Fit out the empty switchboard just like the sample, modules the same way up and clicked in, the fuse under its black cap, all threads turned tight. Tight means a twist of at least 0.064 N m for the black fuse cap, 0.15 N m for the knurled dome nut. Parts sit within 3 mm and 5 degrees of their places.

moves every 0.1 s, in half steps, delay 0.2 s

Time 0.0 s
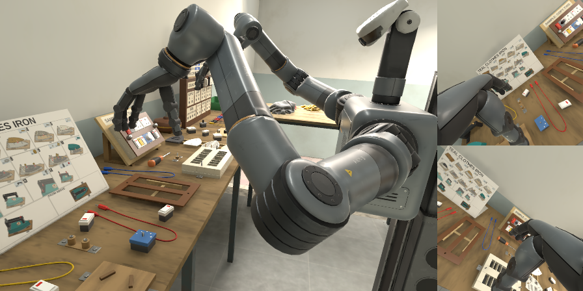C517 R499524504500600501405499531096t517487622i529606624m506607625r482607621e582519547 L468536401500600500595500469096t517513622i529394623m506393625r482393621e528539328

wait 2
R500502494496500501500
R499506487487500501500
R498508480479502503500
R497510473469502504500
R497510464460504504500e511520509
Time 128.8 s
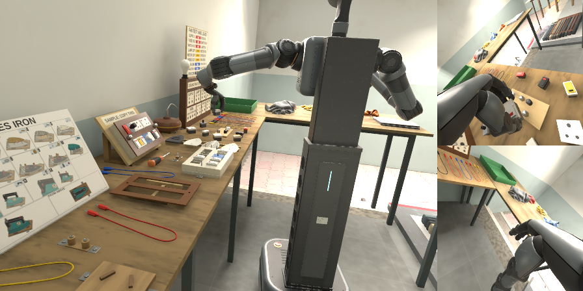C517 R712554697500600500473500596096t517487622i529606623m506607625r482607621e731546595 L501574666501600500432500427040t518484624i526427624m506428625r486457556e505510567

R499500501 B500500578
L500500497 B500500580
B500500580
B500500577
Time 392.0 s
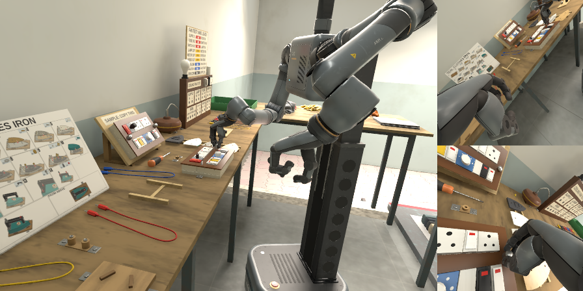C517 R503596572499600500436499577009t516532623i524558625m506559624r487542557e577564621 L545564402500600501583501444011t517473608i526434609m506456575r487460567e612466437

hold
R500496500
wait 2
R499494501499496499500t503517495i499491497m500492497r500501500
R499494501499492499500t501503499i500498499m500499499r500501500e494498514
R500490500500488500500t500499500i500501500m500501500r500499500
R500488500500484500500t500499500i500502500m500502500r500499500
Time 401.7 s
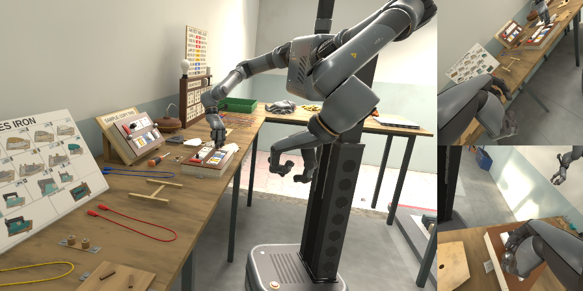C517 R504595572497600500545501411022t517527623i525566625m506566625r487540566e539514662 L545563402500600501583501444011t517473608i526434609m506456575r487460567e612466437

R499500499501388499500e447502413
R499502499501396499500
R499504501503412500500
R499504501503444500500
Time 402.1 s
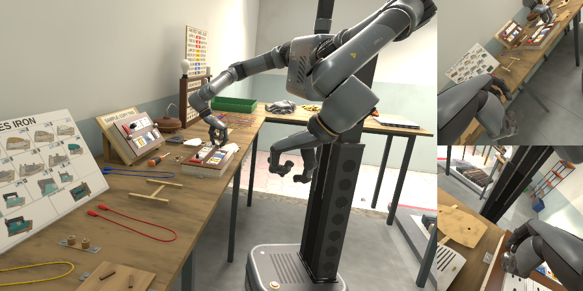C517 R504595572498600498597502474022t517527623i525566625m506566625r487540566e528516646 L545564402500600501583501444011t517473608i526434609m506456575r487460567e612466437

R500502500503476500500
hold
hold
R499500501500504500500i500498500m500499500
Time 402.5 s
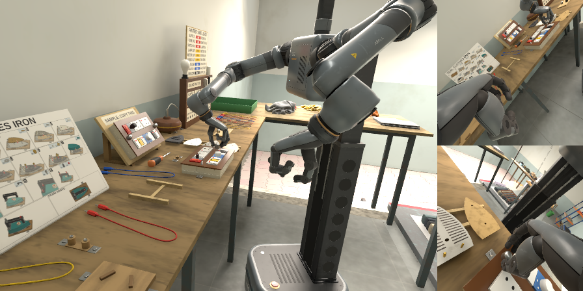C517 R504596572498600499600502509023t517527623i525566625m506566625r487541566e524517636 L545564402500600501583501444011t517473608i526434609m506456575r487460567e612466437

R500500500500506500500t500504501i499494500m500495500
R500500500500506500500
R500500500500506500500t500504500i499494500m500495500
R501500501500506500500t500499500i499494500m500495500
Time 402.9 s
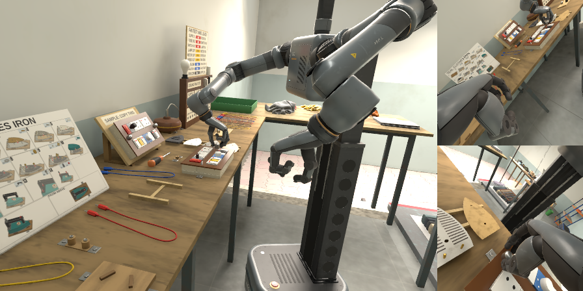C517 R504596572498600499600502506019t517528624i525563625m506564625r487540566e524517636 L545564402500600501583501444011t517473608i526434609m506456575r487460567e612466437

R501500501499506499500i499494500m500495500
R500500500499508499500i500499500m500495500
R500500500500512500500t501509498i500496498m500498499
R500500500501536501500t502520494i499491496m500494496r500500498e509496524
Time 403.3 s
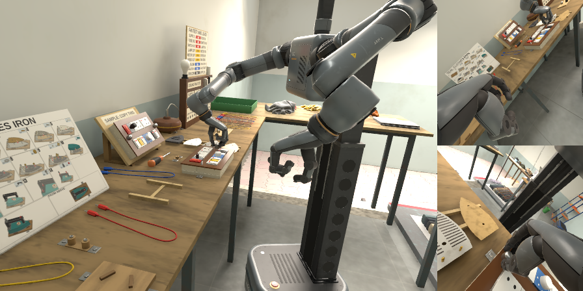C517 R504596572499600498600501501014t516527624i524558626m506559625r487540566e524517637 L545563402500600501583501444011t517473608i526434609m506456575r487460567e612466437

R500500500500566500500t503528490i499487495m500490494r500500497
R501500499500590500500t503524492i499489496m500492495
R501498499499604501500t503522493m500492496r500500497e545496578
R501498499499610501500t504524491i499487495m500491495r500500497
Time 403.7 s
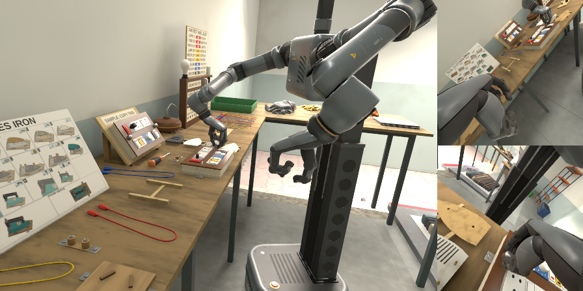C517 R504596572498600499594501465010t516531623i524557625m506558624r487541564e527517643 L545564402500600501583501444011t517473608i526434609m506456575r487460567e612466437

R501498499499610501500t505527490i499486495m500489495
R500498500499604501500t505528489i499486494m500488494r500500497
R500500500499596501500
R501500499500590500500i499485494r500501497e560522542
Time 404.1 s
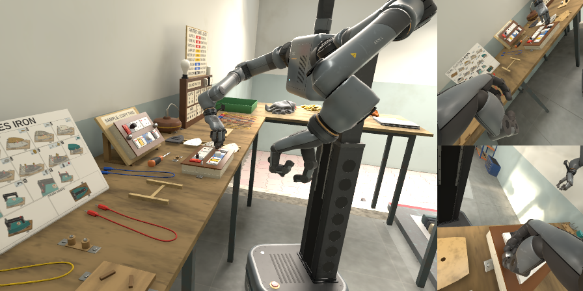C517 R504596572498600500537501407010t515531623i524557625m506558624r487541561e538516660 L545563402500600501583501444011t517473608i526434609m506456575r487460567e612466437

R501498499499586501500
R501498499499586501500e580572516
R500498497500592500500t506527489i499486494r500501498
R500498497501598501500
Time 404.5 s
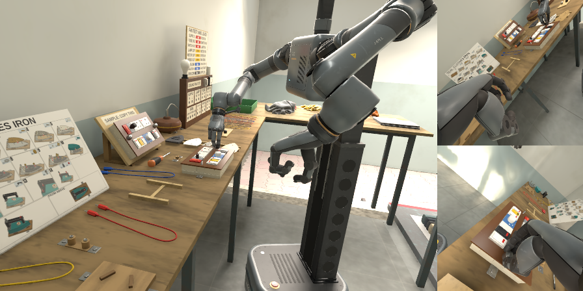C517 R504595571499600499470499405009t515531623i524556625m506559624r487541558e550520669 L545564402500600501583501444011t517473608i526434609m506456575r487460567e612466437

R500498497501604501500
R499498499501610501500
R499498499501612501500
R500498500501612501500
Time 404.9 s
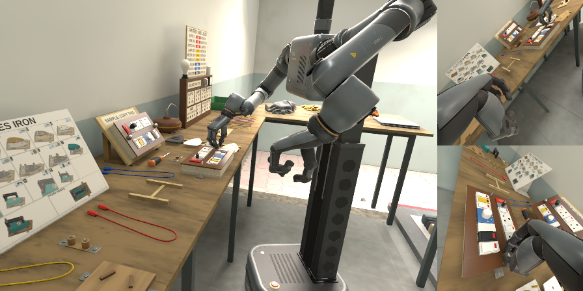C517 R504595571499600499412499452009t515532623i524557625m506558624r486542556e569541664 L545563402500600501583501444011t517473608i526434609m506456575r487460567e612466437

R500496500501612499500e518566380
R499496501501612499500
R500496500501600499500
R500496500501584499500e484516406
